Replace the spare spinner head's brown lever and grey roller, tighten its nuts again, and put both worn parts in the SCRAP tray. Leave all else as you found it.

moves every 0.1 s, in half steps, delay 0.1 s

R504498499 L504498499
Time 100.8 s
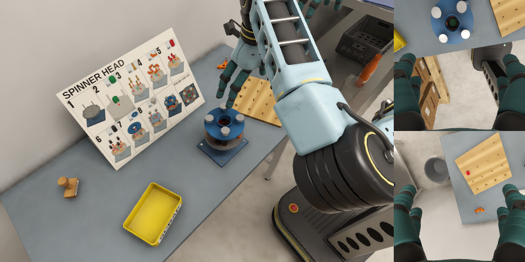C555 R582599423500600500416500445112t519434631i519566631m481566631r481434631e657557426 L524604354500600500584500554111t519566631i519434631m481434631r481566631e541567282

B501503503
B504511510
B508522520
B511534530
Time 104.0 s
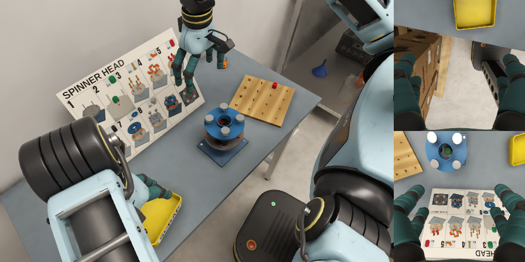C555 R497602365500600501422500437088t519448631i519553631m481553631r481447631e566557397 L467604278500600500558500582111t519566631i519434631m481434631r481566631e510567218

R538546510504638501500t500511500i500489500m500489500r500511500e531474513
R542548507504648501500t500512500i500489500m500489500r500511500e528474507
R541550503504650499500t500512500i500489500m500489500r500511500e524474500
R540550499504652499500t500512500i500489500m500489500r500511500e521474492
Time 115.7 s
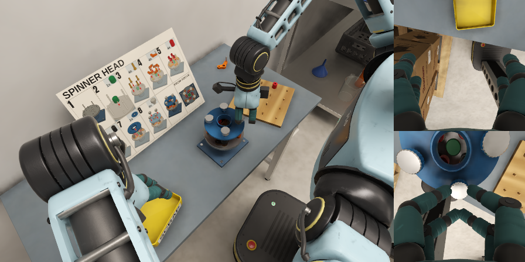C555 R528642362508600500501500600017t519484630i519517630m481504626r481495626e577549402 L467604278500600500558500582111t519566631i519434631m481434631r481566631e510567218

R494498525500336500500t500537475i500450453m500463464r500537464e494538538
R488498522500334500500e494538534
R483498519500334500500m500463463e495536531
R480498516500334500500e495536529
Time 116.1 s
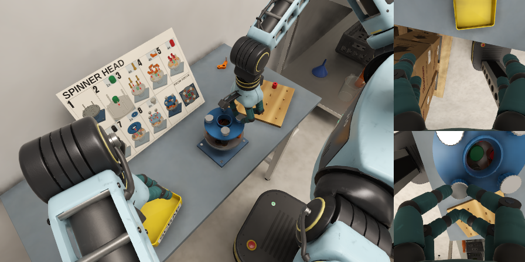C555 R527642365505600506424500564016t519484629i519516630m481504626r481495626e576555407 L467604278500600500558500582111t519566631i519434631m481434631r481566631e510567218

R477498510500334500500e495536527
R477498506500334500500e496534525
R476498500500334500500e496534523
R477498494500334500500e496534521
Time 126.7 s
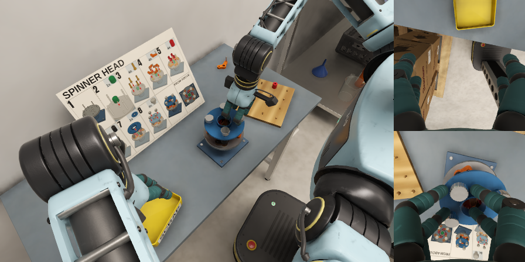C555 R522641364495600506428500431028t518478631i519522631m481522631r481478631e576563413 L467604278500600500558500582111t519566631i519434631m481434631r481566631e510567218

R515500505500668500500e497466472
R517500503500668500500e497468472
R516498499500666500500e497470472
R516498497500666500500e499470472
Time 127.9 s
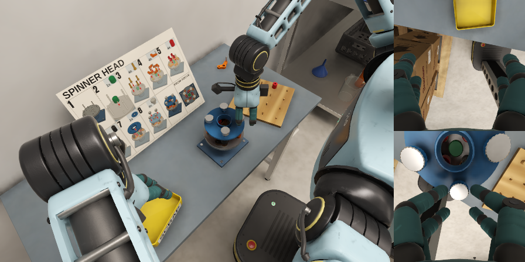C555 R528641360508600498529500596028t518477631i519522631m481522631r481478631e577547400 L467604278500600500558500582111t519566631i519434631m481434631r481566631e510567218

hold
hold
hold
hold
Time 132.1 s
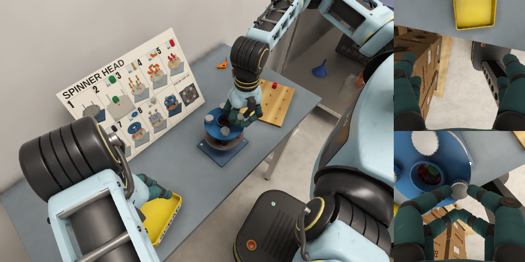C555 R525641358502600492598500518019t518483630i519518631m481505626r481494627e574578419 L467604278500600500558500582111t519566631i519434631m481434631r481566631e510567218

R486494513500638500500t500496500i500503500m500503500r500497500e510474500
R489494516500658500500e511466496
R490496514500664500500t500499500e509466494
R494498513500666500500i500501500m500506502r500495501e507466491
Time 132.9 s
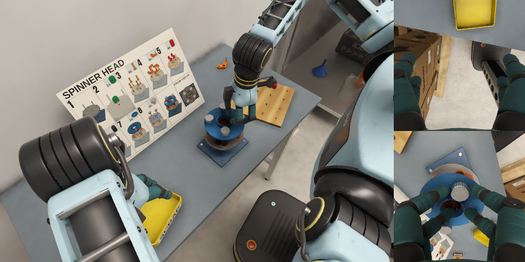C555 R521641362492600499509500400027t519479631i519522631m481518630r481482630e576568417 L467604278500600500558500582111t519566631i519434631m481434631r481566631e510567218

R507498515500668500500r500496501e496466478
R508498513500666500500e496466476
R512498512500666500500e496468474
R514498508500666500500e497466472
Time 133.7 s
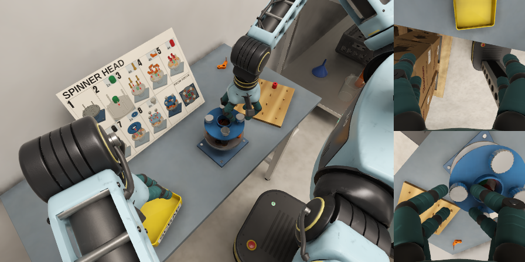C555 R524641364500600508400500502028t519478631i519522631m481522631r481478631e575559410 L467604278500600500558500582111t519566631i519434631m481434631r481566631e510567218

R515500495500666500500e501470471
R515500491500666500500e503468471
R517502491500666500500e505466471
R518502489500666500500e509464470
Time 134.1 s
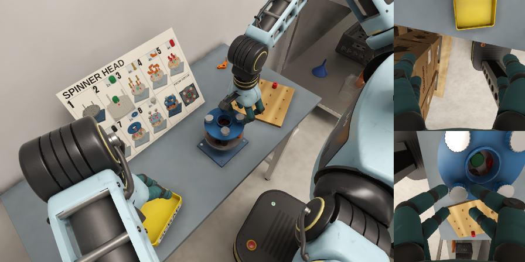C555 R526641363507600504448500586028t519478631i519522631m481522631r481477631e576552405 L467604278500600500558500582111t519566631i519434631m481434631r481566631e510567218

R516502485502666500500e510464466
R513502482500658500500e510466462
R507502484500618500500
R505500491500570500500
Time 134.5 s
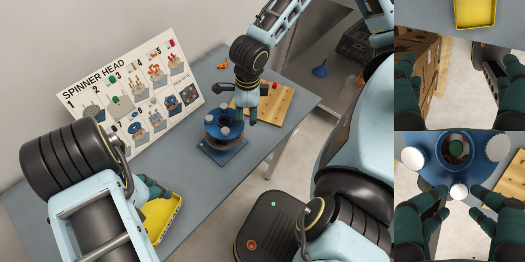C555 R528641361508600498522500598028t519478631i519522631m481522631r481477631e577548401 L467604278500600500558500582111t519566631i519434631m481434631r481566631e510567218

hold
hold
hold
hold
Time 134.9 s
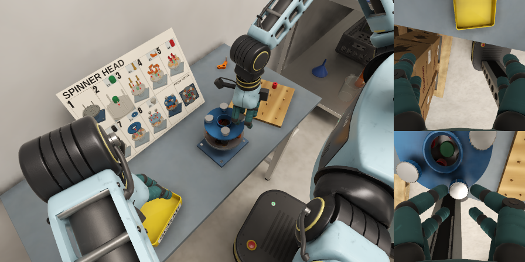C555 R528641360508600497541500591028t519478631i519522631m481522631r481477631e578546398 L467604278500600500558500582111t519566631i519434631m481434631r481566631e510567218

R502500500500498500500t500505500i500495500m500496500r500505500
hold
R502500500500496500500i500495500
R502500502500488500500t500499500i500496500m500496500r500505500
R506500509500448500500t500503499i500495498m500497499r500504499
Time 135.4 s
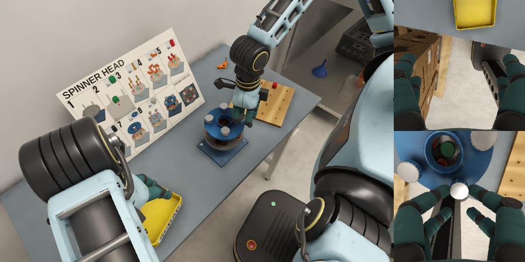C555 R528641360508600497539500592022t519481631i519519631m481518631r481482631e578546399 L467604278500600500558500582111t519566631i519434631m481434631r481566631e510567218

R505500515498400500500t500510496i500485494m500488495r500513495e495524531
R504498522498362500500t500517494i500477490m500480491r500520491e495534539
R500498524500342500500t500518493i500475488m500479490r500521490e495536539
R494498525500336502500i500475488m500485493e494538538
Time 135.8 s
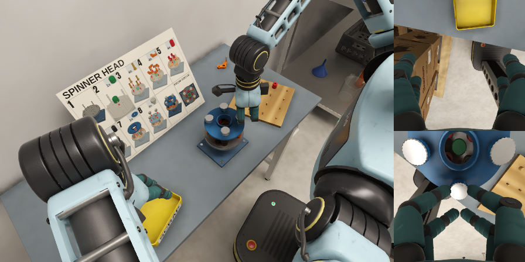C555 R528641362509600500491500600018t519482630i519517631m481506626r481494627e577549402 L467604278500600500558500582111t519566631i519434631m481434631r481566631e510567218

R490498522500334502500i500475488r500512494e494538534
R485498519500334500500t499518493e495536531
R482498515500334500500e495536527
R480498512500334500500e494534525
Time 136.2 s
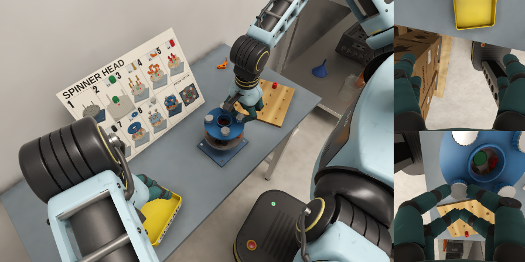C555 R526641365504600507411500546018t519482631i519517631m481506626r481495627e576556409 L467604278500600500558500582111t519566631i519434631m481434631r481566631e510567218

R477498506500334500500e494534523
R478498502500334502500e496534523
R477498496500334502500e496534521
R480498491500334502500e495534519
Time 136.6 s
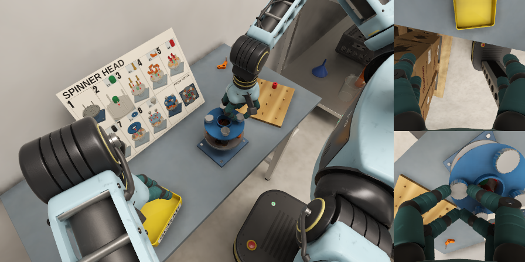C555 R522641366497600508408500460018t519483631i519517631m481506626r481495627e576561412 L467604278500600500558500582111t519566631i519434631m481434631r481566631e510567218

R482498487500334500500e495534517
R485498482500334500500e495534517
R490498479500334500500e495534515
R496498478498334502500e496534515
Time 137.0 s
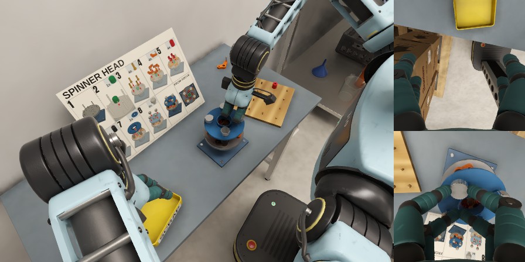C555 R520641363493600503473501404018t519483630i519517631m481506626r481495627e575567415 L467604278500600500558500582111t519566631i519434631m481434631r481566631e510567218

R500498478498334502500e496534515
R506498477498332502500e496534513
R510498478500332502500e494534511
R517498481500332500500e493532509
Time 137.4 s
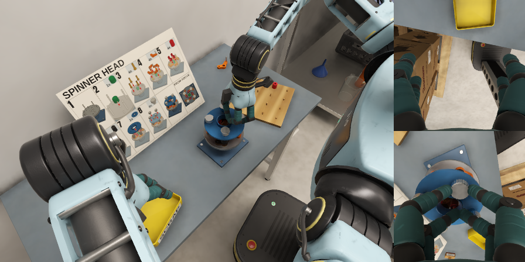C555 R520641360493600496549500413018t519484630i519518631m481506626r481495627e575571417 L467604278500600500558500582111t519566631i519434631m481434631r481566631e510567218

R520498484500334500500e496532511
R523498490500334500500e498530511
R523498494498342500500e497526507
R520494497498382500500t500515494i500473488
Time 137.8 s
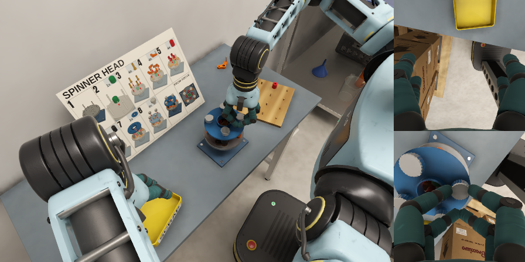C555 R524641358500600492600500494018t518484630i519518631m481506626r481495627e574577419 L467604278500600500558500582111t519566631i519434631m481434631r481566631e510567218

R512490498498430500500
hold
hold
Rt500511496i500480492m500495498r500505498
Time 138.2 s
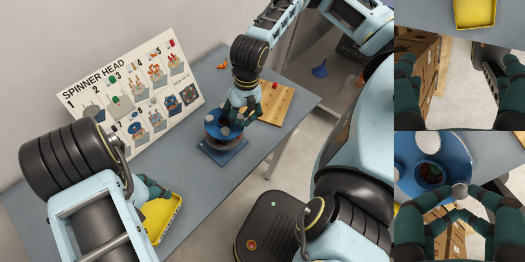C555 R525640357502600492597500524018t518484630i519518631m481506626r481495627e574578419 L467604278500600500558500582111t519566631i519434631m481434631r481566631e510567218

R504498501t500506498i500486495m500501501r500499500
hold
hold
R504494501
R502488502500502500500
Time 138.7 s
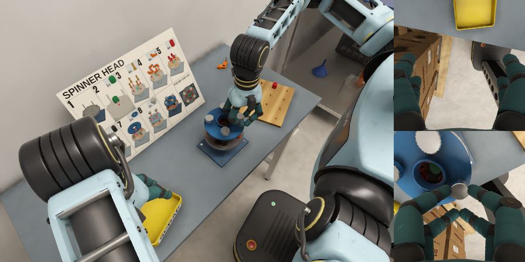C555 R525640357502600492597500524019t518483631i519518631m481507627r481493627e574578419 L467604278500600500558500582111t519566631i519434631m481434631r481566631e510567218

R504478511500516500500
R506472523500536500500
R510474547500570500500
R512480567500600500500e558482531
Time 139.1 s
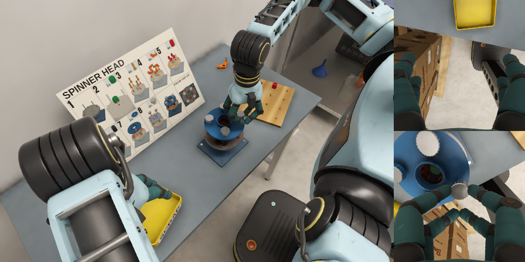C555 R525637359501600492599500514019t518483631i519518631m481507627r481493627e577576421 L467604278500600500558500582111t519566631i519434631m481434631r481566631e510567218

R515490587500626500500t500509497i499484494m500497499r500503499e571482534
R517498601502640500500t500511497i499481493m500495498r500506498e579484537
R519506608502648500500t500513495i499479491m500492496r500508496e581492535
R521516612502652500500t500514494i499477490m500491495r500510495e578500531
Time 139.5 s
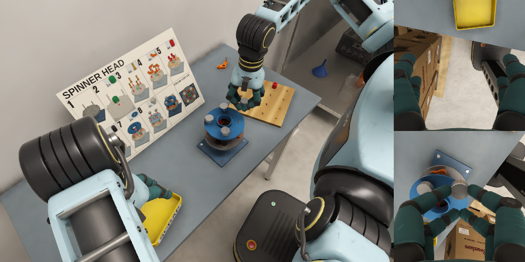C555 R527636372496600493587500451019t518483631i519518631m481506627r481494627e589574427 L467604278500600500558500582111t519566631i519434631m481434631r481566631e510567218

R523528612500652500500t500516493i499475488m500489494r500512494e576506527
R525538611500654500500t500517493i499473487m500488493r500512493e571512524
R529546611500652500500e567516521
R535552610500652498500t500516494r500512494e562520518
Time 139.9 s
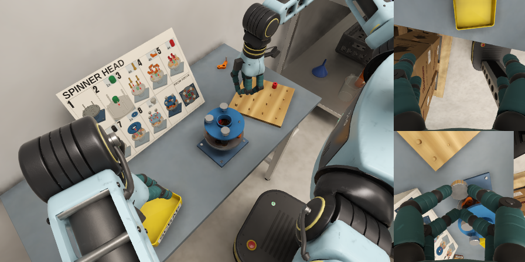C555 R530640390492600498523500403018t518483630i519517631m481506627r481495627e601575431 L467604278500600500558500582111t519566631i519434631m481434631r481566631e510567218

R539552609502652500500e562522516
R543552608502654500500e557524512
R547552606502654500500e555526511
R550552603500654500500e550528508
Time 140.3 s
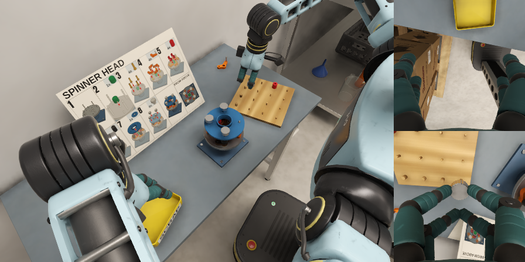C555 R536648407493600504445500417018t518483630i519517631m481506627r481495627e611579433 L467604278500600500558500582111t519566631i519434631m481434631r481566631e510567218

R554552598500652500500e548526506
R555552594502652500500e543526505
R555550586502646500500e541526503
R552548576502638500500e535526502
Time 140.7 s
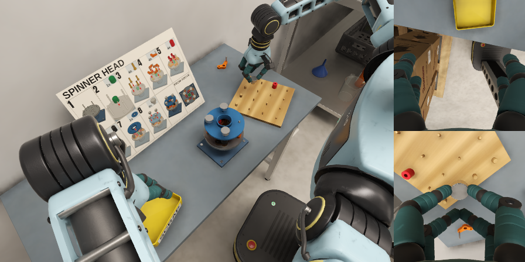C555 R544656422499600508401500483018t518483630i519517631m481506627r481495627e618583434 L467603278500600500558500582111t519566631i519434631m481434631r481566631e510567218

R543538560500612500500e522518500
R532528543500584500500
R519516525500550500500i499473487
R510508512i499473487
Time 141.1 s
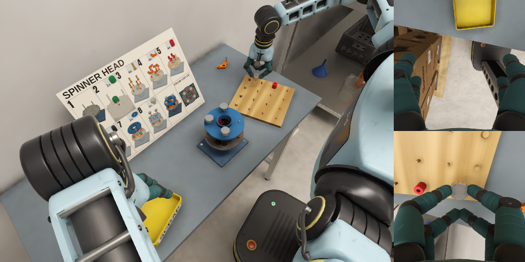C555 R550663432503600507409500542018t518483630i519517631m481506627r481495627e622586434 L467604279500600500558500582111t519566631i519434631m481434631r481566631e510567218

Rt500514495i499477490m500492496r500508496
Rt500509498i498484494m500499500r500501500
Rt500507498i498487495m500501500r500499500
Ri498487495m500501500r500499500
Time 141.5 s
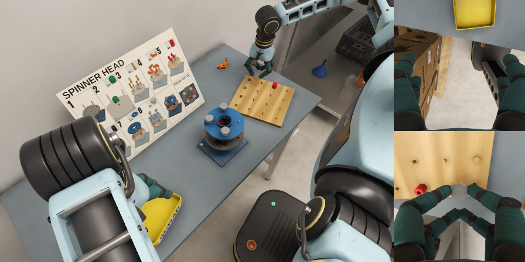C555 R551663433504600507412500548019t518483631i519517631m481507627r481494627e622586434 L467604278500600500558500582111t519566631i519434631m481434631r481566631e510567218

Ri498487495
Ri498487495
R500498498i498487495
Ri498487495
Ri498487495
R502498498i498487495
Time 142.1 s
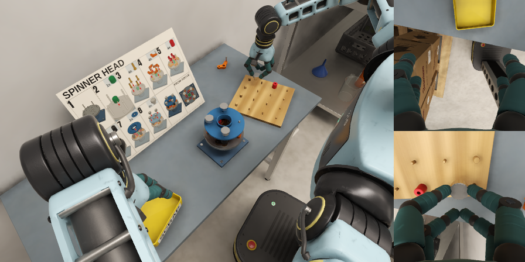C555 R551663433504600507412500548019t518482631i519518631m481508627r481493627e622586434 L467604278500600500558500582111t519566631i519434631m481434631r481566631e510567218

Ri498487495
Ri498487495
Ri498487495
Ri498487495
R500502498i498487495
R498510498i498487495
R498524498i498487495
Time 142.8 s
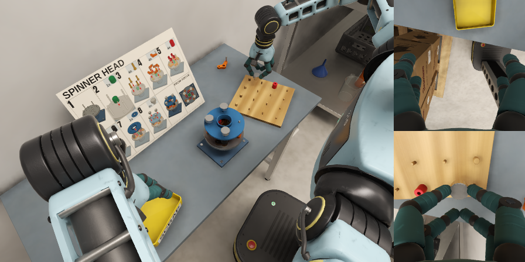C555 R551664432504600507412500548019t518482631i519518631m481508627r481493627e622586434 L467604278500600500558500582111t519566631i519434631m481434631r481566631e510567218

R498542498i498487495e482522503
R498548498i498487495e482524503
R498544498i498487495e484522503
R500530498t500510496i498485494m500497499r500503499e490514502
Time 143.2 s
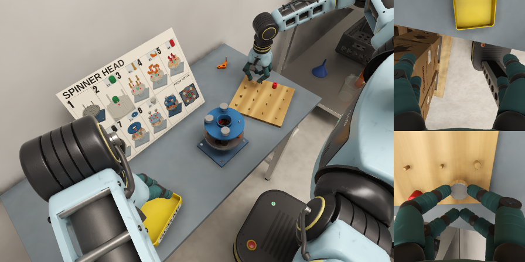C555 R550670432504600507412500548019t518482631i519518631m481508627r481493627e619589434 L467604278500600500558500582111t519566631i519434631m481434631r481566631e510567218

Rt500512496i498482493m500494498r500506498
Rt500508497i498487495m500499500r500501500
Ri498487495
Rt500509497i498484494m500498499r500502499
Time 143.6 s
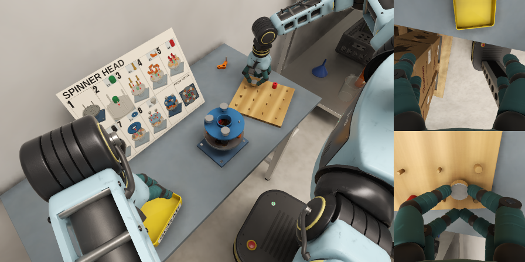C555 R550672432504600507412500548019t518483631i519518631m481507627r481493627e619590434 L467604278500600500558500582111t519566631i519434631m481434631r481566631e510567218

Rt500511496i498482493m500495497r500505497
Rt500513495i498479491m500492496r500508496
Rt500507498i499489496m500496498r500504498
Rt500499500i500501500m500501501r500499501
Rt500497500i500502500m500503501r500497501
Rt500495500i500504500m500505501r500495501
Rt500493500i500506500m500511502r500489502
Ri500506500m500512502r500487502
R502496500t500498500i500503500m500511502r500488502
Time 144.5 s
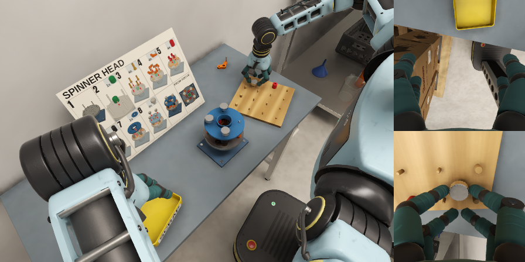C555 R550672432504600507412500548030t518477631i519522631m481513629r481487629e619590434 L467604278500600500558500582111t519566631i519434631m481434631r481566631e510567218

R502490500m500508502r500492502
R499476496500502500500r500495501
R496458490500506500500m500503501r500497501
R485438472500518500500
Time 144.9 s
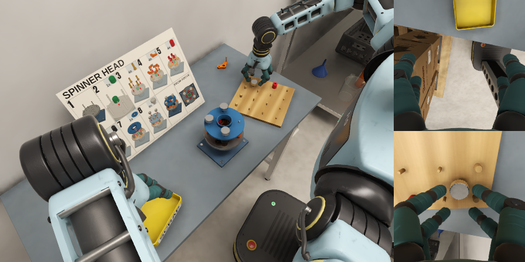C555 R550671432504600507412500548033t518476631i519525631m481522631r481478631e619589434 L467604278500600500558500582111t519566631i519434631m481434631r481566631e510567218

R473424448500532500500
R456418420500550500500
R441414396500562500500m500501500e419458492
R433414382500572498500e404452486
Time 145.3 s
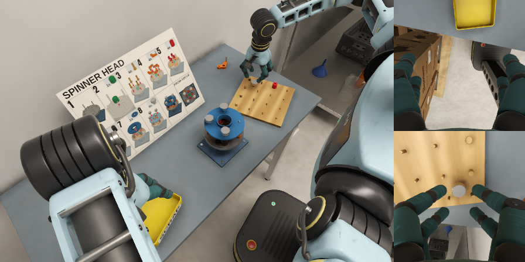C555 R545659424505600506422500563033t518476631i519525631m481523631r481477631e614585434 L467603278500600500558500582111t519566631i519434631m481434631r481566631e510567218

R430414374500576500500e395448478
R429416370500578500500e393448470
R427416369500578500500e390450460
R424422365498578500500e388450448
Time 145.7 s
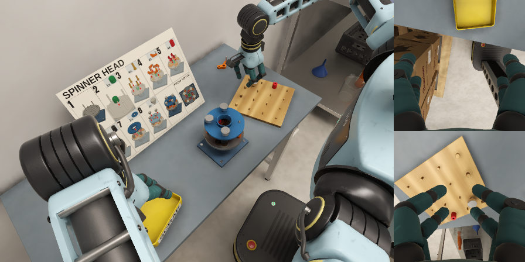C555 R534646405507600505453499588033t518476631i519525631m481524631r481476631e597577430 L467604278500600500558500582111t519566631i519434631m481434631r481566631e510567218

R419434362498580500500
R417450358498580500500
R412468355498580502500
R413488359498576502500e387486410
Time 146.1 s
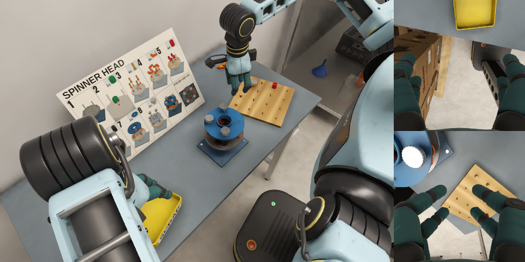C555 R521636384509600501494499600033t518476631i519525631m481524631r481476631e579571420 L467604278500600500558500582111t519566631i519434631m481434631r481566631e510567218

R418508368498570502500e397496408
R433524392498556502500e417506421
R452538423498540502500e441516443
R472540454498526502500
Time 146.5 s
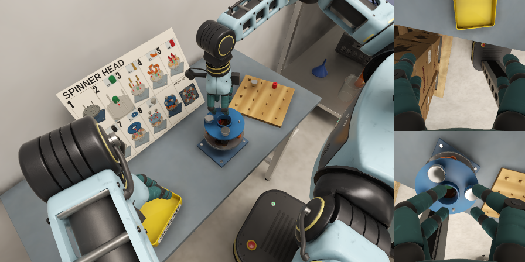C555 R509636366509600499526499596033t518476631i519525631m481524631r481476631e567570410 L467604278500600500558500582111t519566631i519434631m481434631r481566631e510567218

R488532480
R497520492
hold
R502504500
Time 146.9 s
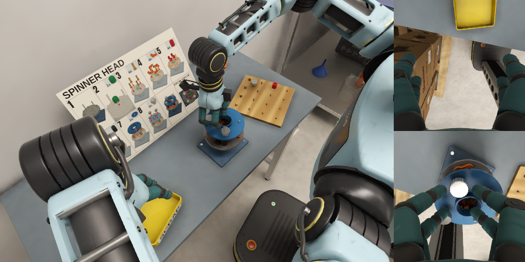C555 R505642360509600497537500593033t518476631i519525631m481524631r481476631e562572405 L467604278500600500558500582111t519566631i519434631m481434631r481566631e510567218

hold
hold
hold
hold
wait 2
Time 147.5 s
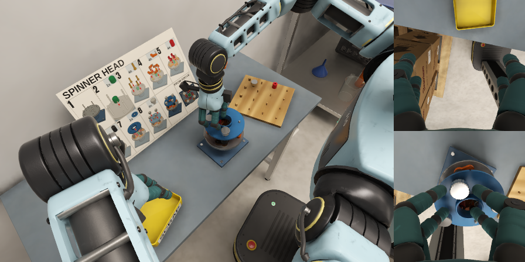C555 R505642360508600497537500593033t518476631i519525631m481524631r481476631e562572406 L467604278500600500558500582111t519566631i519434631m481434631r481566631e510567218

R504500501
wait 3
R502498502500498500500t500505500i500494500m500494500r500505500
Rt500510500i500489500m500490500
R504498501500496502500i500490500m500493500
R504500501t500505500i500495500m500495500r500505500
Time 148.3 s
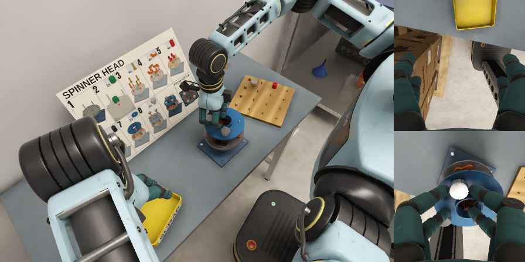C555 R505642360508600497536500593021t518482631i519519632m481517631r481481631e562573406 L467604278500600500558500582111t519566631i519434631m481434631r481566631e510567218

R505500503500496502500t500498499i500500499m500497500r500505500
R505500503500488500500t500498499i500500499
R506500509500448500500t500519492i500472487m500476488r500524489
R505500515500402500500t500536480i500453465m500457466r500542467e496512503
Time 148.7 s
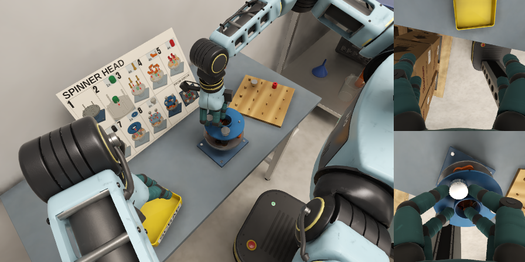C555 R506642361508600498529500596020t518481631i519517631m481512630r481488630e563573406 L467604278500600500558500582111t519566631i519434631m481434631r481566631e510567218

R502498522500364500500t500544467i500446443m500452446r500548447e497516505
R498498525500344500500t500542468m500459453r500541454e497518505
R494498523500338500500t500541469i500448444m500460455r500540456e496516503
R490498522500336500500i500447443r500540455e496516503
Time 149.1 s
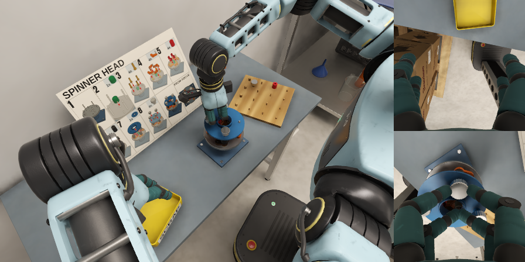C555 R505642364507600504455500589016t519484630i519516631m481504626r481495626e562575407 L467604278500600500558500582111t519566631i519434631m481434631r481566631e510567218

R485498519500336500500t500541469e496514503
R482498513500336500500e496516503
R479498510500334500500e496516503
R478498504500334500500e496518503
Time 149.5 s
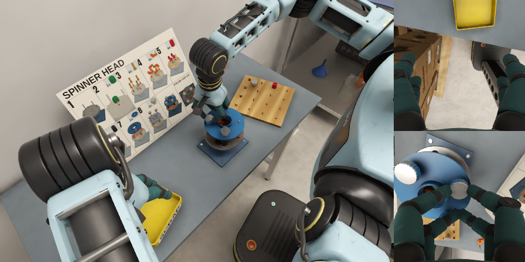C555 R502642367502600508402500522016t519484630i519516631m481504626r481495626e562577408 L467604278500600500558500582111t519566631i519434631m481434631r481566631e510567218

R477498498500334500500e498514502
R481498493500336500500e496514501
R482498489500336500500e498514502
R485498484500336500500
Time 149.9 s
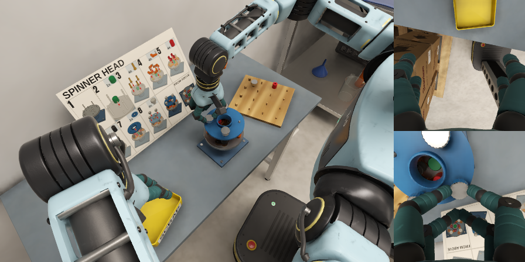C555 R498642366495600506421500439016t519484630i519516631m481504626r481495626e562580408 L467604278500600500558500582111t519566631i519434631m481434631r481566631e510567218

R491498481500334500500
R496498478500334500500e496518501
R500498478500334502500
R506498477500334502500
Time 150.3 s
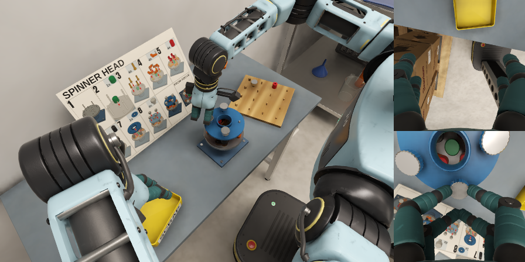C555 R496642362492600500498500400016t519484629i519517631m481504626r481495626e562583409 L467604278500600500558500582111t519566631i519434631m481434631r481566631e510567218

R512498478500334502500
R517498481502334500500e496516499
R520498484502336500500e495512497
R524498488502336500500e498510498
